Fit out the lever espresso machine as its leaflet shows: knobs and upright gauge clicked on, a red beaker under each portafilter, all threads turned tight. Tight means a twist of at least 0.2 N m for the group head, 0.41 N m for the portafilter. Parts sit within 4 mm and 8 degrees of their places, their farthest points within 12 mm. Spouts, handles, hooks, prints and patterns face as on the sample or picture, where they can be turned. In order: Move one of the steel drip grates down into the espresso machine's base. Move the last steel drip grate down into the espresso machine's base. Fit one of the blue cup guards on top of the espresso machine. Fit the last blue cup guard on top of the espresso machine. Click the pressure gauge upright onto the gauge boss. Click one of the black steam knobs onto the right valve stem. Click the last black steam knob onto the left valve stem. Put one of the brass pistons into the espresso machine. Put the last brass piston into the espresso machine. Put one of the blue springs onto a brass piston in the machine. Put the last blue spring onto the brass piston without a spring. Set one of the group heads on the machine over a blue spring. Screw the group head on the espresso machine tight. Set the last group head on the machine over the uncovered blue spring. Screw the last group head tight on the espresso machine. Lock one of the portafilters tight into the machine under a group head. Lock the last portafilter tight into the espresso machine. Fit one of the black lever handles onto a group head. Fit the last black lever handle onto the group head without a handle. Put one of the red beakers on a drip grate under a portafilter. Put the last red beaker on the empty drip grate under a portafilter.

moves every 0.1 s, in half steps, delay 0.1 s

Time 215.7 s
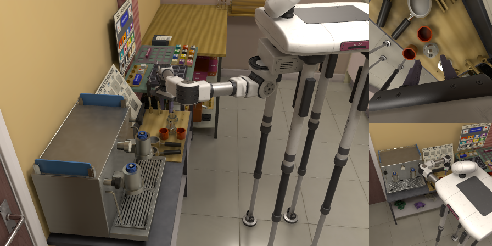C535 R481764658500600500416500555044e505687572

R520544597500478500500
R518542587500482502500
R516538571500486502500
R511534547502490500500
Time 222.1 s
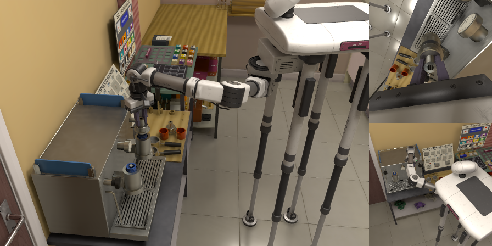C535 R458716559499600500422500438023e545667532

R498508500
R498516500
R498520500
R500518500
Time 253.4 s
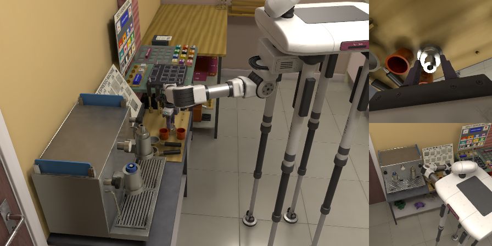C535 R485791660499600500537500593043e502696578

R500500500500500500461
hold
hold
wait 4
R500476498
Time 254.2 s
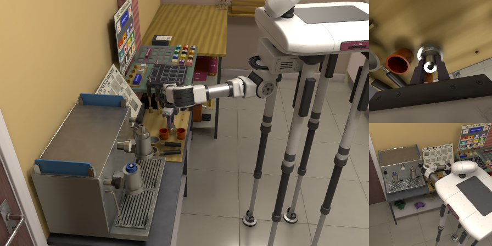C535 R485791660499600500537500593025e502696578

R500448496500498500500
R499418488500490500500
R500402472500480500500
R499402452500466500500
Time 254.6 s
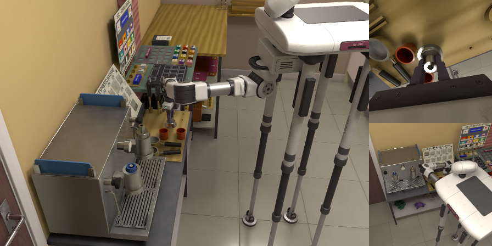C535 R485778658499600500532500595025e504690576

R500414434500454500500
R499430424500446500500
R499444420500444498500e546466433
R499456420500444498500e548472437
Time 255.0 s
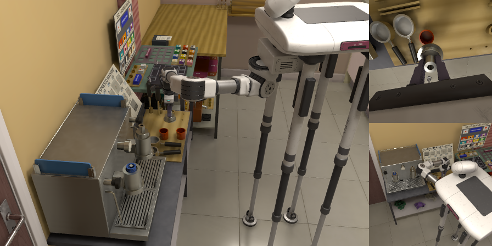C535 R484761644499600500498500600025e511678563

R499462418500444500500e552472439
R499464418500444500500
R499464418500444500500
R499464416498444500500
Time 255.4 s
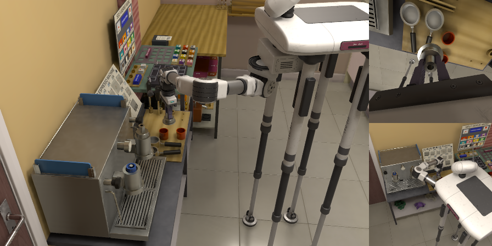C535 R484753626500600501458499591025e522672549

R501462414498444500500e561488448
R501458414500444500500e564506444
R500454412500444500500e565496452
R500450412500446500500e567482462
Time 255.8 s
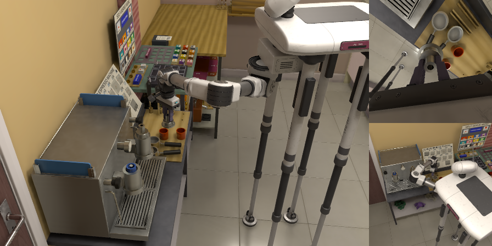C535 R484745608500600500425499566025e535669538

R500446412500446500500e565496462
R500444408500444498500e560498468
R496444406500444498500e560486476
R494442407498444500500e551494479
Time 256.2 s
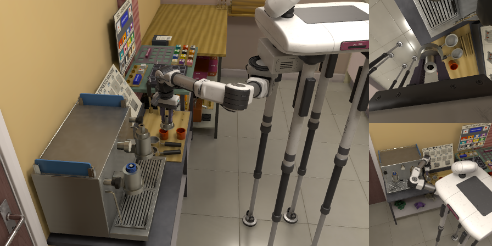C535 R483734589500600501405500530025e549667529

R490442407498444500500e543506479
R486448407500444500500e537498486
R484452407500444500500e530484496
R480456407498444500500
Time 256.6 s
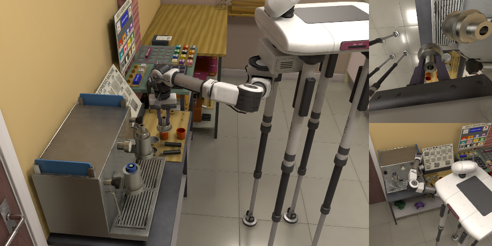C535 R480722569500600501401500489025e559667525

R474460406498444500500
R470468408500444500500
R466472410500446500500
R464478412498446500500
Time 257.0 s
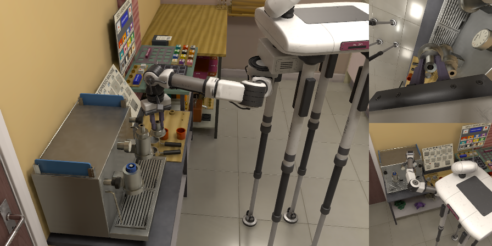C535 R474714549500600501414501449025e562663526

R460484411498444500500
R458488411498444500500
R455492413498444500500
R453498413498444502500
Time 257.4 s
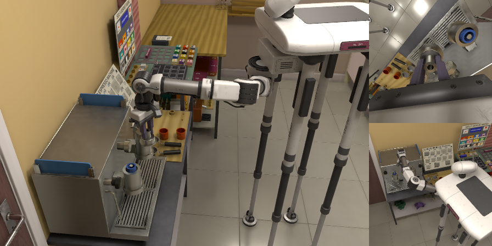C535 R465711530501600500442501419025e556662529

R451502415500446502500
R453508421500448500500
R456516431498454500500
R469522454498470500500
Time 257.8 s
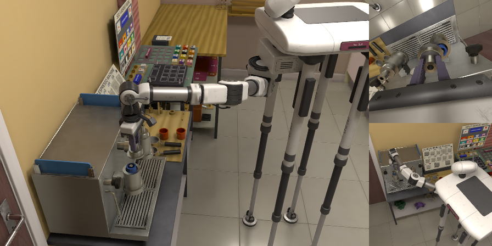C535 R455712512501600501478501403025e544665533

R483524477498486500500
R495514492498494500500
R498504498
R500500500
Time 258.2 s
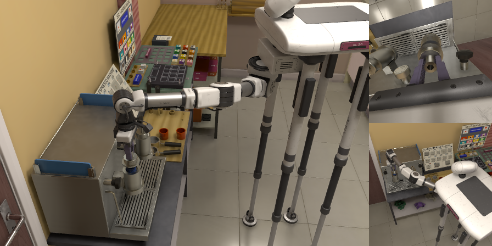C535 R452716507500600500489500401025e537670537

hold
R500500500
R498508500
R496516500500502502500
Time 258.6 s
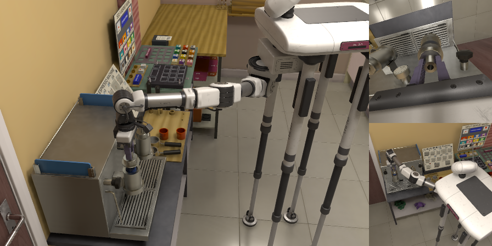C535 R452716507500600500488500401025e537670537

R498520500
R500518500500500502500
R500516500
R500514500
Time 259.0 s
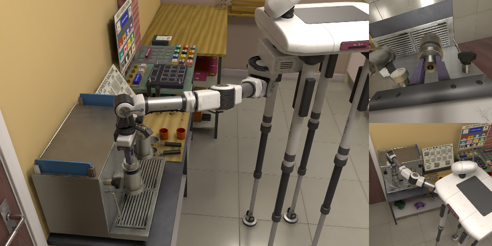C535 R452721507499600500488500401025e537671535

R502514500
R502512500
R500508500
hold
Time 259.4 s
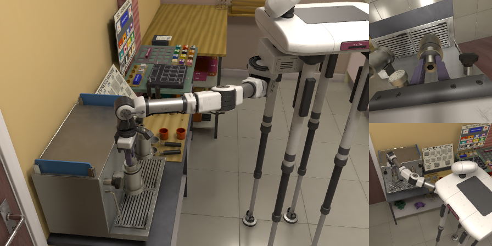C535 R452723507499600500487500401024e538672535

hold
R500510500500544500500
R500510500500590500500
R500510500500610498500
R500510500500612498500
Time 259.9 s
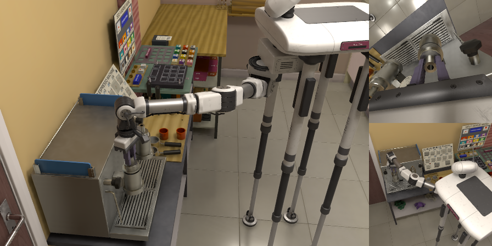C535 R452723507499600500449499414023e538673534

R500508500500612500500
R500508500498614500500
R500508500498614500500
R500508500498612500500
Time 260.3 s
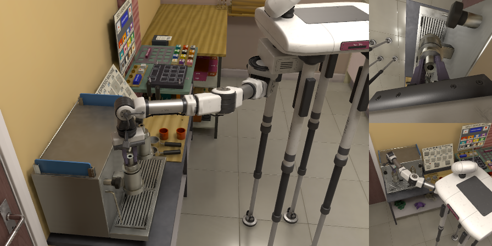C535 R452723507499600500402499479023e538674534

R500508500498612500500
R500508500498614500500
R500508500498614500500
R500508500500612500500
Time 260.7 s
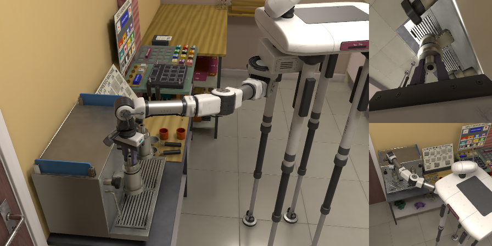C535 R452723507500600500418500557023e538675534

R500508500500612500500
R500508500500614502500
R500508500500614502500
R500508500500612502500
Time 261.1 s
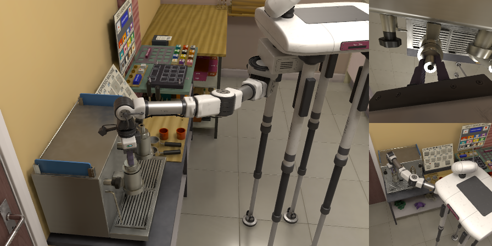C535 R452723507500600500485500599023e538676534

R500508500500612502500
R500508500500612500500
R500508500500614500500
R500508500502614500500
